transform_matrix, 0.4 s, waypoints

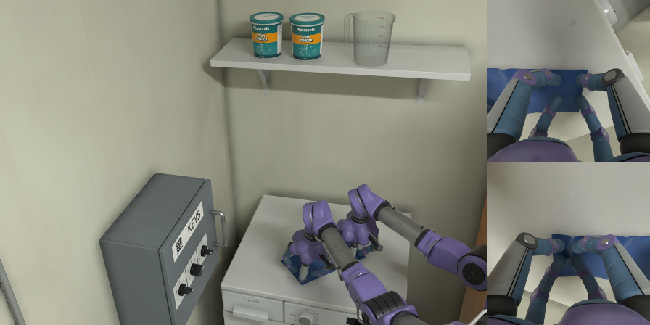R 781 -92 873, 21 -9 -97, 71 69 9, 23, tips 0 -24 176, 20 0 174, 0 19 174, -21 0 174. L 786 111 873, 21 4 -98, -72 68 -13, 43, tips 0 31 178, 31 0 178, 0 -32 178, -32 0 179. Camera -308 838 2087, 77 -37 -51, -46 -88 -6
right matrix: -0.669 0.714 0.207 0.781 0.715 0.694 -0.086 -0.092 -0.205 0.091 -0.975 0.873; gripper: 0.023; thumb: 0.000 -0.024 0.176; index: 0.020 0.000 0.174; middle: 0.000 0.019 0.174; ring: -0.021 0.000 0.174
left matrix: -0.664 -0.717 0.210 0.786 -0.728 0.685 0.038 0.111 -0.171 -0.127 -0.977 0.873; gripper: 0.043; thumb: 0.000 0.031 0.178; index: 0.031 0.000 0.178; middle: 0.000 -0.032 0.178; ring: -0.032 0.000 0.179

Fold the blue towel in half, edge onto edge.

right matrix: -0.669 0.714 0.206 0.781 0.715 0.694 -0.085 -0.092 -0.204 0.091 -0.975 0.873; gripper: 0.018; thumb: 0.000 -0.021 0.176; index: 0.017 0.000 0.174; middle: 0.000 0.016 0.174; ring: -0.017 0.000 0.174
left matrix: -0.665 -0.717 0.209 0.786 -0.728 0.685 0.038 0.111 -0.170 -0.127 -0.977 0.872; gripper: 0.025; thumb: 0.000 0.023 0.175; index: 0.022 0.000 0.174; middle: 0.000 -0.021 0.173; ring: -0.019 0.000 0.173
